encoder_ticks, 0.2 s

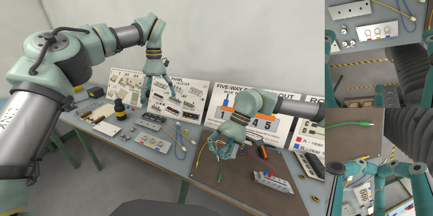R joints 107 49 -107 105 -81 94 74, 410 -185 117, -32 34 -89, -53 71 46, 3, tips 0 -11 133, 5 3 131, -9 7 133. L joints 122 9 -107 54 -101 124 -90, 577 82 295, 0 0 -100, 0 -100 0, 142, tips 0 82 147, 71 -41 147, -71 -41 147. Torso joints 269. Base. Camera 116 8 517, 84 8 -54, 9 -100 0
3270,2601,829,3243,1128,3123,2889,3,0,-11,133,5,3,131,-9,7,133,3437,2154,825,2664,899,3455,1020,142,0,82,147,71,-41,147,-71,-41,147,269,0,0,2048

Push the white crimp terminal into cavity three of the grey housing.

3296,2728,843,3248,1122,3171,2531,0,0,-7,130,4,3,130,-4,0,129,3437,2153,825,2663,899,3455,1019,142,0,82,147,71,-41,147,-71,-41,147,269,0,0,2048
